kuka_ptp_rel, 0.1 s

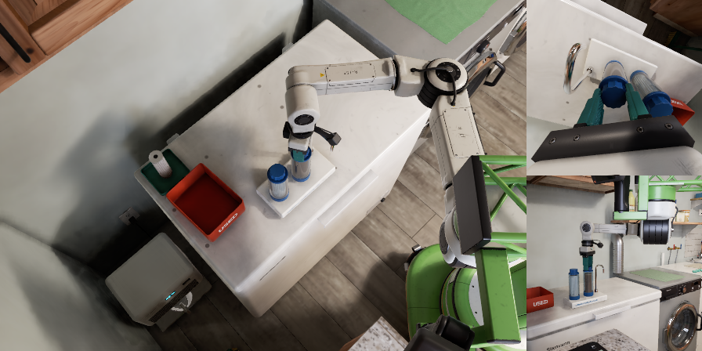R joints 92 90 -88 99 -90 92 -160, 679 -303 1053, 0 0 -100, 22 98 0, 40. Torso joints 468. Base. Camera 681 264 2204, 8 -39 -92, -100 -5 -7

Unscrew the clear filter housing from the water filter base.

GRIP(53.2)
